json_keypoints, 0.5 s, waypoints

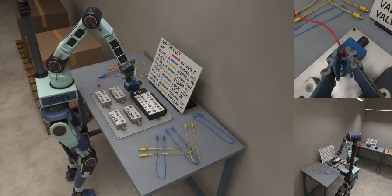R 476 3 82, 28 62 -74, 91 -41 0, 13. Base. Camera -38 -1526 1161, 30 73 -61, 93 -38 1
{"arm": {"points": [442.5, -70.9, 170.2, 460.6, 10.0, 81.9, 490.5, -3.3, 81.8]}, "base": [0.0, 0.0, 0.000]}

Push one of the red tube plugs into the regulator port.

{"arm": {"points": [442.9, -71.4, 157.5, 462.6, 7.0, 67.8, 487.0, -3.8, 67.6]}}
